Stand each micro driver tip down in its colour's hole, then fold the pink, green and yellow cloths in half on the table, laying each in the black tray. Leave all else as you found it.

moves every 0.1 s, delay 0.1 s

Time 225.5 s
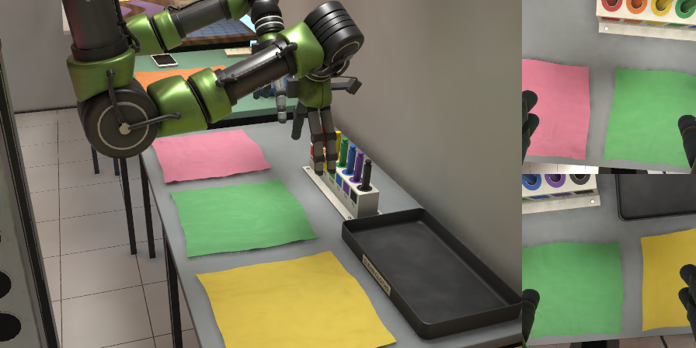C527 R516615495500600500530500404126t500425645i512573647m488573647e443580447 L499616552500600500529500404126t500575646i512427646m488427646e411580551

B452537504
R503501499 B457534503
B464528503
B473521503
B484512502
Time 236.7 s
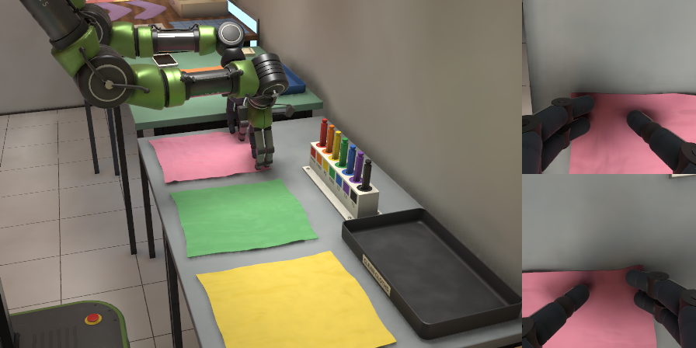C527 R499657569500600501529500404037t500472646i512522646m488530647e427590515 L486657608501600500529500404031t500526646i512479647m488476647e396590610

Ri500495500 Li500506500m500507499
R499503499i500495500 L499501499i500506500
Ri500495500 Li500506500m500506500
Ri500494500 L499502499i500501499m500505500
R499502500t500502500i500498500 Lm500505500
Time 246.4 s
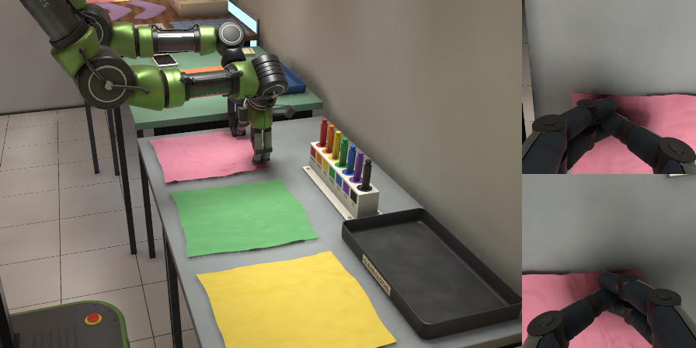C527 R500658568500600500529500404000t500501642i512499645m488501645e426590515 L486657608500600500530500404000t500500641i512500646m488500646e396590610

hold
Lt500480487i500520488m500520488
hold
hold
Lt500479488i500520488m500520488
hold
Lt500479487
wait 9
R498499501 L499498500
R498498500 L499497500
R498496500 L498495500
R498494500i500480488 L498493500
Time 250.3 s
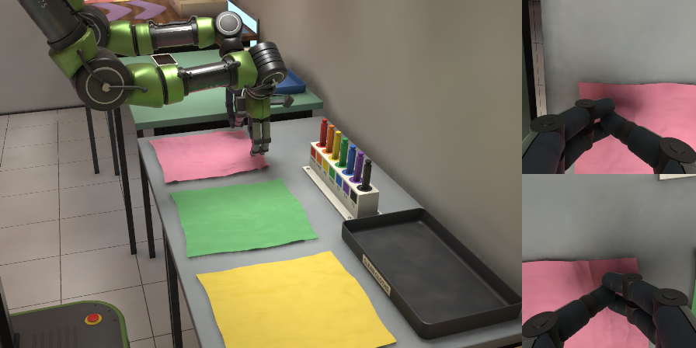C527 R498652568500600500529500404002t500490644i512509647m488509647e425591515 L485651608500600500530500404000t500507643i512493647m488492647e395591610

Rt500473500i500526500m500526500 Lt500523500i500478500m500478500
Rt500486499i500518498 Lt500512500
R499499500 Lt500504500i500496499m500493499
Rt500499500i500503499m500502499
Lt500499500
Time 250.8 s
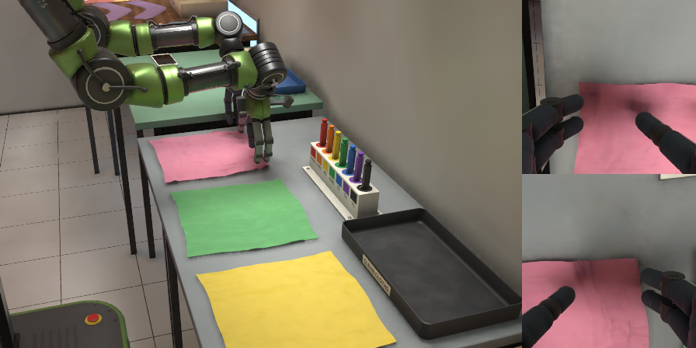C527 R498652569500600500529500404063t500459645i512539647m488539648e425591515 L485651608500600500530500404049t500534645i512468648m488468647e395591610

R499499501t500501500 Lm500501500
R499500501 Li500501500
R499501502i500499500 Lt500499501
R498501502t500501501m500499500
R498501503 Li500501499m500501499
R498501503 Lt500499500
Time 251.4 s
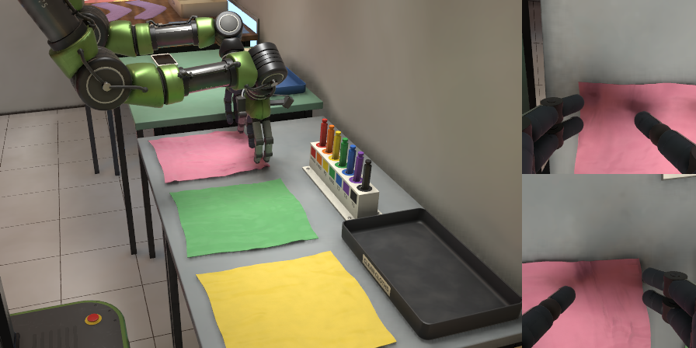C527 R498652569500600500529500404062t500460645i512539647m488539647e425590515 L485651608500600500530500404046t500532646i512469647m488469647e395591610

R498502503
R499502502
R499502502
R499502502
R498503502
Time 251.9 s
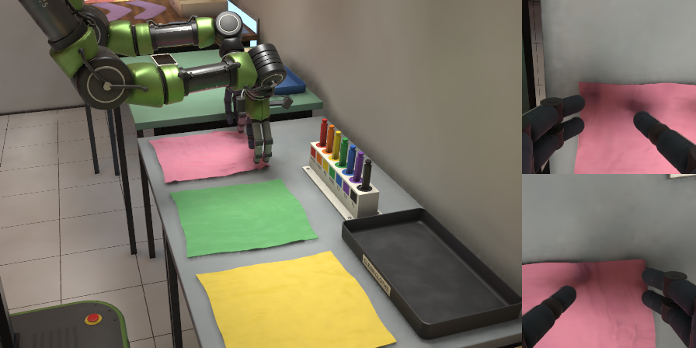C527 R498653570500600500529500404061t500460646i512539647m488538647e426590516 L485651608500600500530500404045t500532645i512470647m488470646e395591610

R498503501
R498503501
R499503501
R499503501
hold
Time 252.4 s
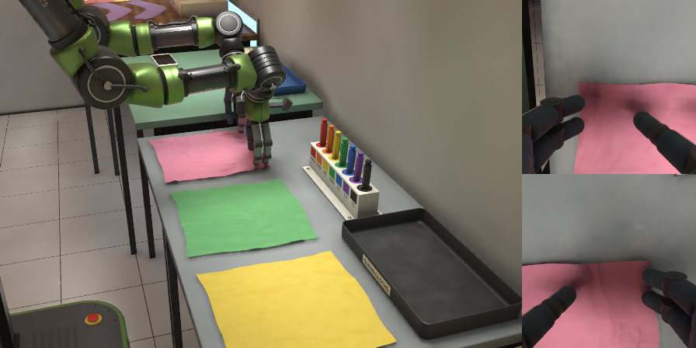C527 R498655571500600500529500404061t500460646i512539647m488538647e426590516 L485651608500600500530500404045t500532645i512470647m488470646e395591610

R499502500
R499502500501500500500
R499502500
hold
R499501499
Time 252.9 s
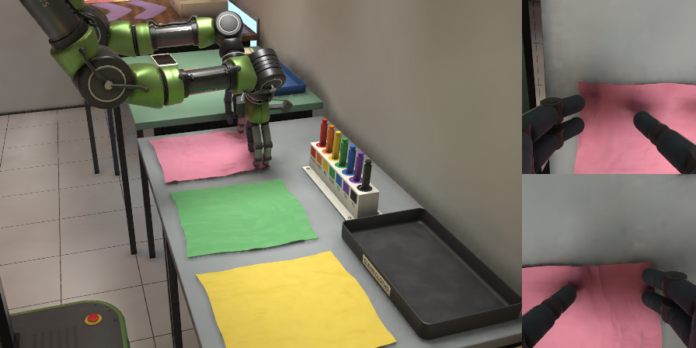C527 R498656571500600500529500404061t500460646i512539647m488538647e426590516 L485651608500600500530500404045t500532645i512470647m488470646e395591610

hold
hold
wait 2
R499500500
R499501500
R499503500
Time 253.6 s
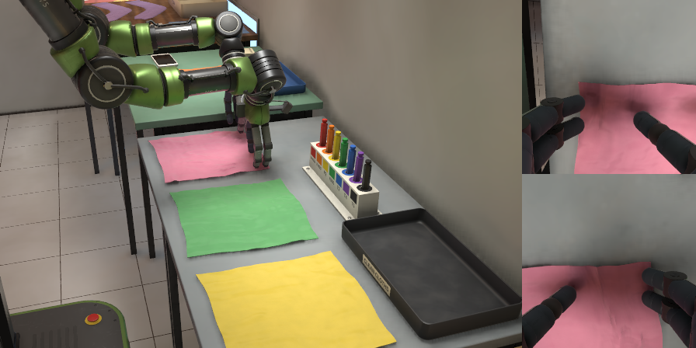C527 R498656571500600500529501404061t500460646i512539647m488538647e426590516 L485651608500600500530500404045t500532645i512470647m488470646e395591610

R499503500
R499504500
R499503500
R499504500
Ri500499500
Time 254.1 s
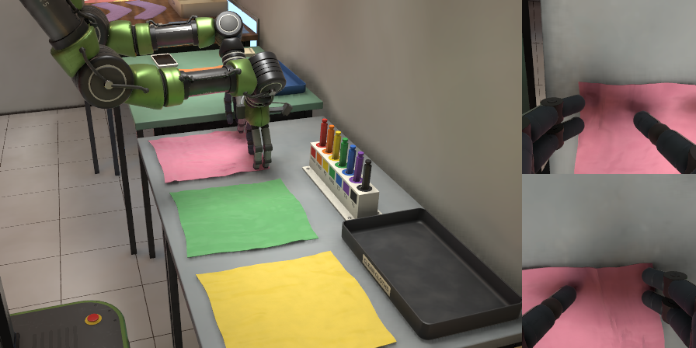C527 R498657571500600500529500404061t500460646i512539647m488538647e426590516 L485651608500600500530500404045t500532645i512470647m488470646e395591610

R499503500
R499502499i500499500
hold
hold
hold
Rt500501500m500499500
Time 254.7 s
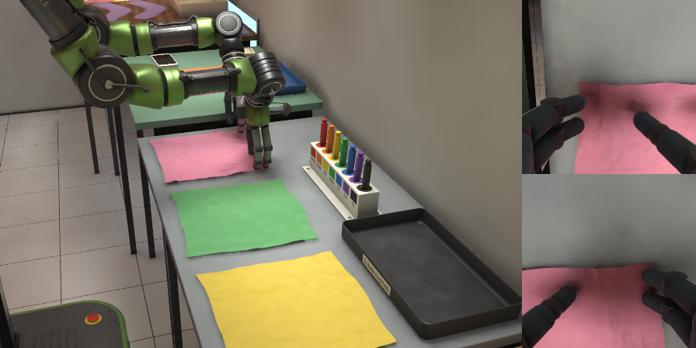C527 R498657571500600500529500404061t500460646i512539647m488538647e426590516 L485651608500600500530500404045t500532645i512470647m488470646e395591610

Rt500513498i500490499m500490499
Rt500524494i500481497m500482497
Rt500531490i500475494m500475494
R498502501t500493502i500502501m500502501
Ri500512503m500512503
R499499499t500481505m500514503
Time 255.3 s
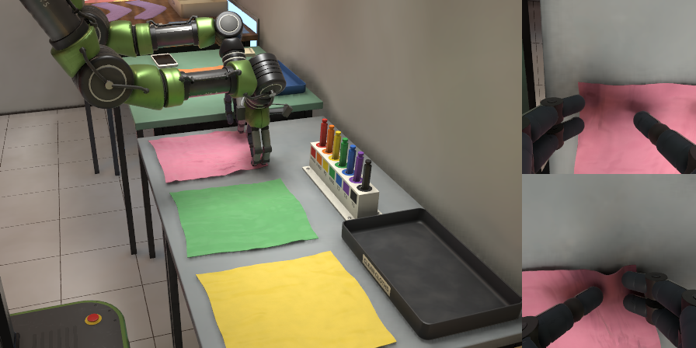C527 R498658571500600500529500404027t500478643i512522644m488523644e426590516 L485651608500600500530500404045t500532645i512470647m488470646e395591610

R499500498t500490501i500512502m500511502
Rt500493500i500510501m500509501
Ri500510501m500509501
Rt500495501m500508501
Rt500502501i500499501m500500501
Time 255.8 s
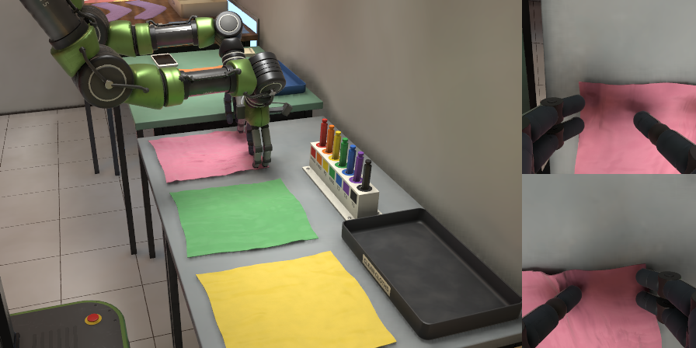C527 R498657571500600500529500404052t500465645i512535646m488534646e426590516 L485651608500600500530500404045t500532645i512470647m488470646e395591610

Rt500510498i500492499m500492499
R499502499t500522494i500482496m500482496
Rt500528490i500475494m500476494
R499502500500500500500t500494502i500501501m500502501
Rt500484505i500510503
